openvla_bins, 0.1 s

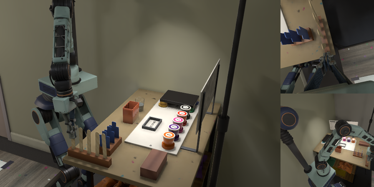R -290 173 1210, 7 92 38, -39 37 -84, 1. Base. Camera 775, 2 -91 -41

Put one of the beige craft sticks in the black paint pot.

128 122 125 128 128 128 0 128 128 128
